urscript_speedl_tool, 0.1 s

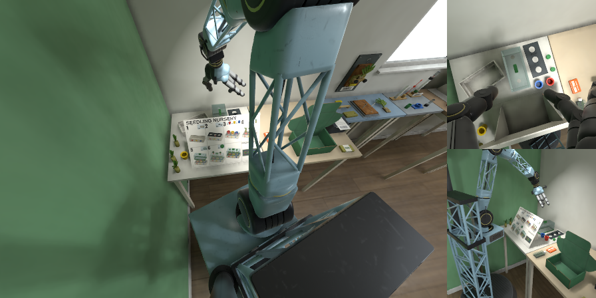R -17 496 739, 8 94 34, 99 -3 -17, 85, tips 0 -56 176, 30 123 158, 0 53 178, -30 123 158. Base. Camera 843, 0 82 57, 100 0 0

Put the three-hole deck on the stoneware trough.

speedl(in_tool([0.018, 0.016, 0.020, 0.17, -0.04, -0.29]), a=5)
rq_move(113)
set_thumb([0.000, 0.000, 0.000])
set_index([0.000, 0.000, 0.000])
set_middle([0.000, 0.000, 0.000])
set_ring([0.000, 0.000, 0.000])
set_base([0.000, 0.000, 0.00])
